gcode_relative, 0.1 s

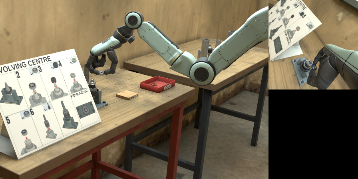R 750 68 962, 0 -1 -100, 94 35 0, 10, tips 22 35 129, 24 75 131, 8 53 78, -14 51 69. Camera 74 1704 1500, 29 -90 -32, -94 -33 7

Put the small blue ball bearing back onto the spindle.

G91 G1 X8.3 Y5.4 Z0.6 A0.2 B0.2 C3.8 S0.0
